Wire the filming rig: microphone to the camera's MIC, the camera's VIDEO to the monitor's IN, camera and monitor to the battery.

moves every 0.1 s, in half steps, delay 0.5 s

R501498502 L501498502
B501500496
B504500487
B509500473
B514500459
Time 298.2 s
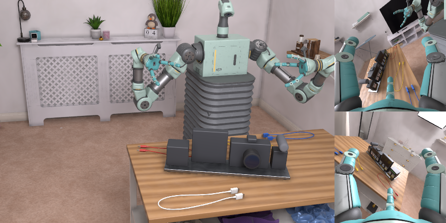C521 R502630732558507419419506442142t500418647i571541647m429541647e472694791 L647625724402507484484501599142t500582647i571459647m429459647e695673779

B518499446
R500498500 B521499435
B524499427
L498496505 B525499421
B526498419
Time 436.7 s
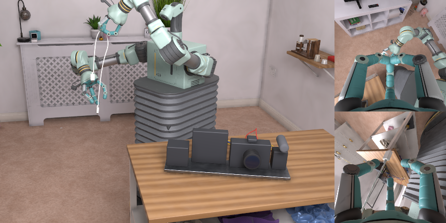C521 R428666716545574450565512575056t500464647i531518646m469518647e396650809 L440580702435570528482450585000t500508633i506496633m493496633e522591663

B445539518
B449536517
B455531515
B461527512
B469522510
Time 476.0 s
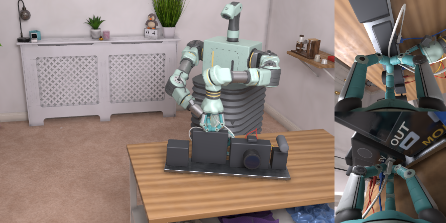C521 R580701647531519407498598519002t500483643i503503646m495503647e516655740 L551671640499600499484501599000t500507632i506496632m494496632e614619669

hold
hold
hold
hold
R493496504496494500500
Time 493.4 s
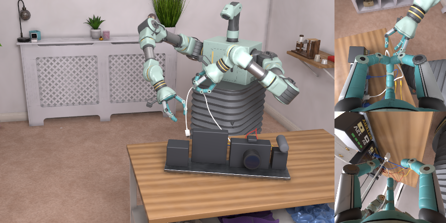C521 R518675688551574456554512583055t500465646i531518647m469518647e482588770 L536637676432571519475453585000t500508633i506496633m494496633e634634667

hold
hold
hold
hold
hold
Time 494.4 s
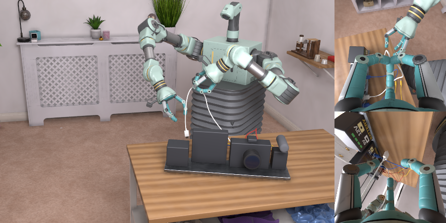C521 R518675688551574456554512583055t500465646i531518647m469518647e482588770 L536637676432571519475453585000t500508633i506496633m494496633e634634667

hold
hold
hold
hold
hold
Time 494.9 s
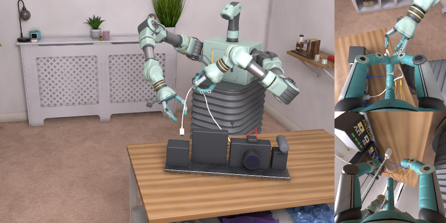C521 R518675688551574456554512583055t500465646i531518647m469518647e482588770 L536637676432571519475453585000t500508633i506496633m494496633e634634667

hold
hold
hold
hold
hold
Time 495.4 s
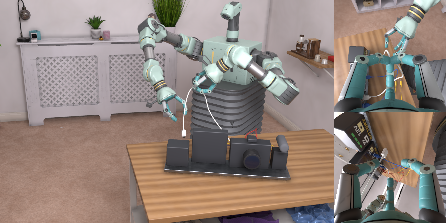C521 R518675688551574456554512583055t500465646i531518647m469518647e482588770 L536637676432571519475453585000t500508633i506496633m494496633e634634667

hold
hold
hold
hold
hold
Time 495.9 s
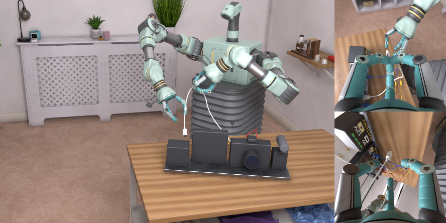C521 R518675688551574456554512583055t500465646i531518647m469518647e482588770 L536637676432571519475453585000t500508633i506496633m494496633e634634667

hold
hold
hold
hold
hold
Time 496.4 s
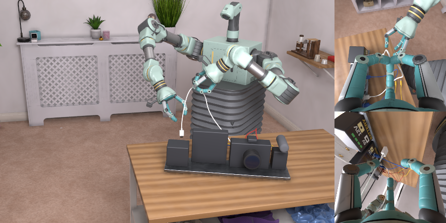C521 R518675688551574456554512583055t500465646i531518647m469518647e482588770 L536637676432571519475453585000t500508633i506496633m494496633e634634667

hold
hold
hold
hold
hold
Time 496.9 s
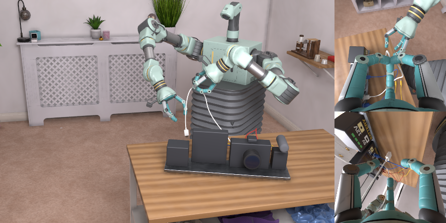C521 R518675688551574456554512583055t500465646i531518647m469518647e482588770 L536637676432571519475453585000t500508633i506496633m494496633e634634667

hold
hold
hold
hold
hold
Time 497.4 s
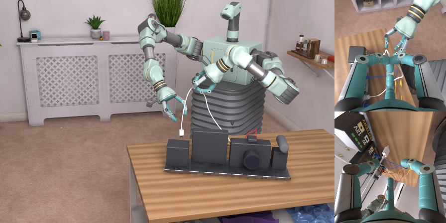C521 R518675688551574456554512583055t500465646i531518647m469518647e482588770 L536637676432571519475453585000t500508633i506496633m494496633e634634667

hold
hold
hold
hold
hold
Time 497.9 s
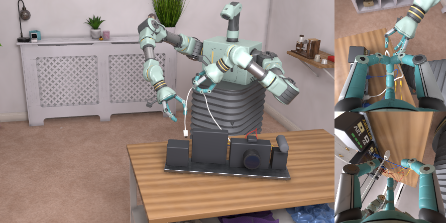C521 R518675688551574456554512583055t500465646i531518647m469518647e482588770 L536637676432571519475453585000t500508633i506496633m494496633e634634667

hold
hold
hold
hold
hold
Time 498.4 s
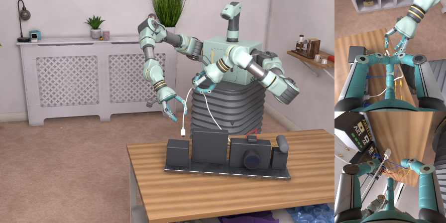C521 R518675688551574456554512583055t500465646i531518647m469518647e482588770 L536637676432571519475453585000t500508633i506496633m494496633e634634667

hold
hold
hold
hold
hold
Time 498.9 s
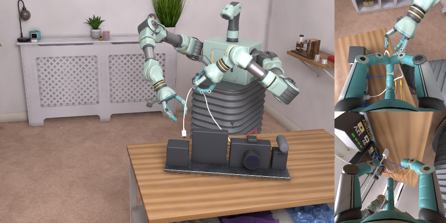C521 R518675688551574456554512583055t500465646i531518647m469518647e482588770 L536637676432571519475453585000t500508633i506496633m494496633e634634667

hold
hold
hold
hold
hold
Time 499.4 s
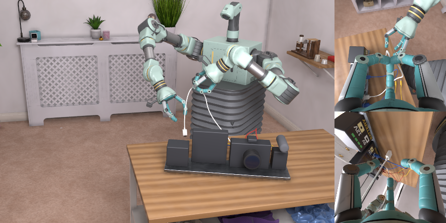C521 R518675688551574456554512583055t500465646i531518647m469518647e482588770 L536637676432571519475453585000t500508633i506496633m494496633e634634667

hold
R501502497504490503500t500504501i495497500m505497500
R503510492508480507500e512524470
R503520483511462513500t500504500e521544447
R504530476515450517500t500508498i491495497m510494497e525566434
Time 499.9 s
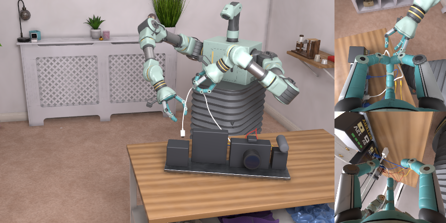C521 R518675688551574456554512583055t500465646i531518647m469518647e482588770 L536637676432571519475453585000t500508633i506496633m494496633e634634667

R501538470517440521500t500501500i499500500m501500500e540582418
R503540470518434522500e553594409
R508540471518436522500m496502501e563598411
R517536476517442521500t500499500e570596416
R526530485515452517500i501500500e569584428
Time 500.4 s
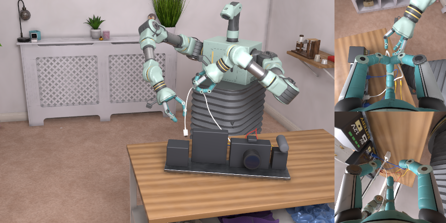C521 R518677687552578465544511589045t500469647i526515647m474515647e484592764 L536637677432571519475453585000t500508633i506496633m494496633e634634667

R533526490512460514500e566570440
R534518497509470509500e554556456
R529514499505478506500
R519506502
hold
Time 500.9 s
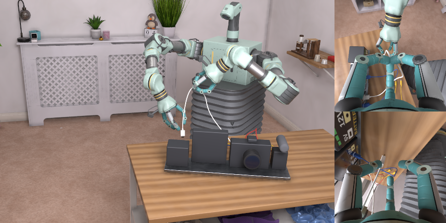C521 R519686681549587497502503600044t500470647i526515647m474515647e495609748 L536637676432571519475453585000t500508633i506496633m494496633e634634667

hold
hold
hold
hold
R501498506
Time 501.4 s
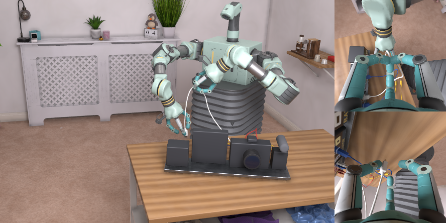C521 R524689680543590510484497599044t500470647i526515647m474515647e502615742 L536637676432571519475453585000t500508633i506496633m494496633e634634667

R499498507501500502500
hold
hold
hold
Rt500494500i494496500m506496500
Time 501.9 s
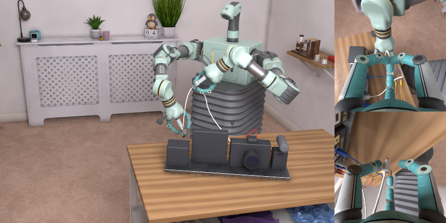C521 R525689680543590510484497599044t500470647i526515647m474515647e502615742 L536637676432571519475453585000t500508633i506496633m494496633e634634667

Ri490494502m510494502
Rt500496500i490494502m510494502
Ri488493500m512493500
Ri487493497m513493497
hold
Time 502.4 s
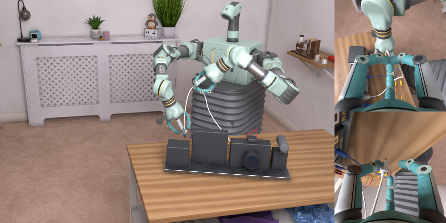C521 R525689680542590510484496599044t500470647i526515647m474515647e502615742 L536637676432571519475453585000t500508633i506496633m494496633e634634667

hold
hold
hold
hold
hold
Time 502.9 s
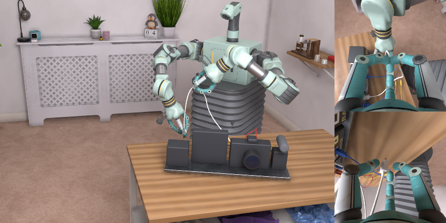C521 R524689680542590510484496599022t500464647i509505647m491505647e502615742 L536637676432571519475453585000t500508633i506496633m494496633e634634667

hold
hold
R500496504499500503500t500505500i497498501m504498501
R498494505500500504500
Rt500505500i496498500
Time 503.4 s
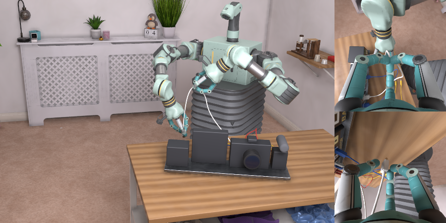C521 R525689680542590510484496599018t500465647i507504646m493504646e502615742 L536637676432571519475453585000t500508633i506496633m494496633e634634667

R498496505t500505500m503499499
Rt500505500
Rt500505500
Rt500505500
Rt500505500
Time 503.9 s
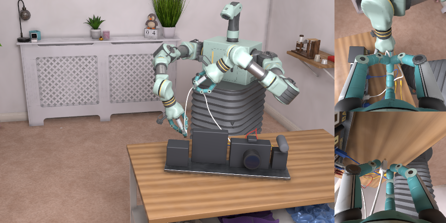C521 R524689680541591510484496599014t500469647i507503648m494503648e503614742 L536637676432571519475453585000t500508633i506496633m494496633e634634667

Rt500505500
Rt500507497i488495493m512494493
Rt500520489i472485477m529484477
Rt500532479i460478457m540478457
Rt500534477i458477451m542477450
